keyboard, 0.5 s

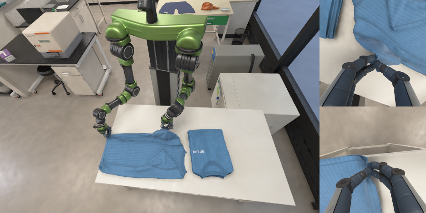R -524 1101 495, 1 100 7, 10 -7 99, 0, tips 0 -9 145, 12 5 147, -12 4 146. L -19 1007 482, -1 100 -7, -95 -3 -31, 0, tips 0 10 145, 12 -3 147, -12 -2 146. Base. Camera 1960, -6 83 56, 100 8 0

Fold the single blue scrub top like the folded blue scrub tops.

-
